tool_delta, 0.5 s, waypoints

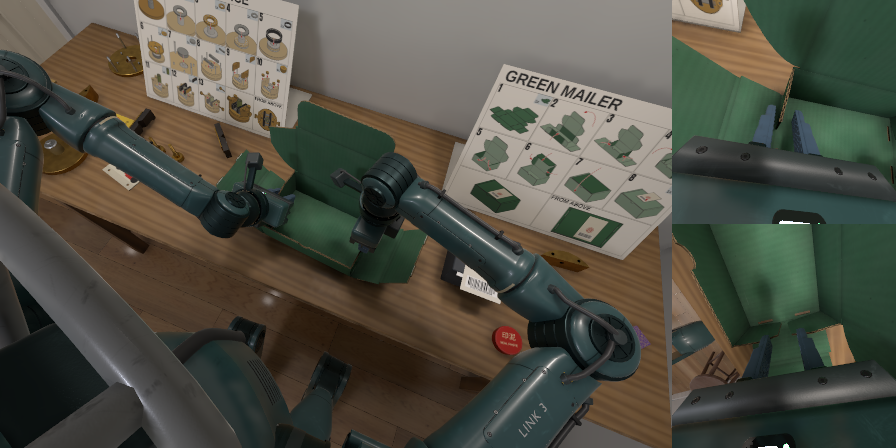R 82 569 242, -1 100 1, 46 0 89, 36. L -100 604 355, 32 73 60, 89 0 -47, 24. Base. Camera 648, 3 90 43, 100 -3 0

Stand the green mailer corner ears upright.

R500500512500500500501 L538474439505469502476 B500500500
